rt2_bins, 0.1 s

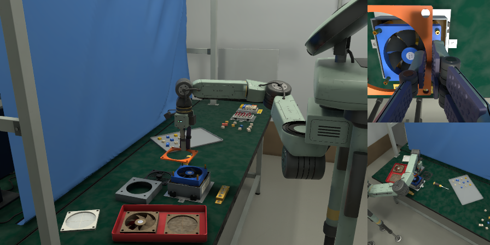R 686 -227 178, 1 0 -100, -2 -100 0, 7. Base. Camera 240 1002 712, 32 -89 -31, -94 -34 -2

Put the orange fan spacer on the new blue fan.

0 121 124 117 128 128 128 245 128 128 128
